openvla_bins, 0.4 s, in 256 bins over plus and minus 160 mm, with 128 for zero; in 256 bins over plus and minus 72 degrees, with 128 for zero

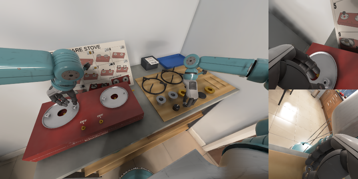R 292 75 510, 0 70 72, -12 71 -69, 12, tips 15 32 125, 24 59 126, 6 59 125. L -288 59 401, 0 70 71, 100 1 -1, 22, tips 15 -28 125, 23 -65 126, 7 -65 126. Base. Head -23 46. Camera 1275, 0 -70 -72

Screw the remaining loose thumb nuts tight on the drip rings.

95 98 103 128 128 128 0 128 128 128 128 128 128 128 128 128 128 128 128 128 128 128 58 128 128 128 128 128 128 128 128 128 128 128 128 128 128
